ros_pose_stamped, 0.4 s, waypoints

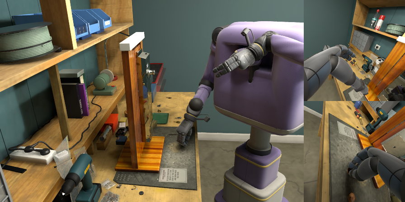R 376 -188 36, -1 -3 -100, 100 6 -1, 2, tips 15 31 105, 26 48 107, 7 48 107. L 422 39 473, 43 -70 -58, -87 -50 -4, 83, tips 17 11 104, 26 -92 107, 7 -92 107. Camera 1137 591 718, -54 -75 -38, -80 60 -5
right_pose: {position: {x: 0.3763, y: -0.1877, z: 0.0361}, orientation: {x: 0.685, y: 0.728, z: -0.013, w: 0.006}}
right_gripper: {position: 0.0018}
right_thumb: {thumb_x: 0.0148, thumb_y: 0.0309, thumb_z: 0.1055}
right_index: {index_x: 0.0263, index_y: 0.0483, index_z: 0.1068}
right_middle: {middle_x: 0.0072, middle_y: 0.0483, middle_z: 0.1068}
left_pose: {position: {x: 0.4218, y: 0.0391, z: 0.4729}, orientation: {x: 0.764, y: -0.453, z: 0.406, w: 0.214}}
left_gripper: {position: 0.0826}
left_thumb: {thumb_x: 0.0168, thumb_y: 0.0108, thumb_z: 0.1042}
left_index: {index_x: 0.0263, index_y: -0.0918, index_z: 0.1066}
left_middle: {middle_x: 0.0072, middle_y: -0.0918, middle_z: 0.1066}

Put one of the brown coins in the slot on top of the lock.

right_pose: {position: {x: 0.3897, y: -0.1972, z: 0.1216}, orientation: {x: 0.670, y: 0.730, z: -0.025, w: 0.134}}
right_gripper: {position: 0.0000}
right_thumb: {thumb_x: 0.0168, thumb_y: 0.0364, thumb_z: 0.1040}
right_index: {index_x: 0.0263, index_y: 0.0448, index_z: 0.1053}
right_middle: {middle_x: 0.0072, middle_y: 0.0462, middle_z: 0.1058}
left_pose: {position: {x: 0.4217, y: 0.0390, z: 0.4730}, orientation: {x: 0.764, y: -0.453, z: 0.407, w: 0.214}}
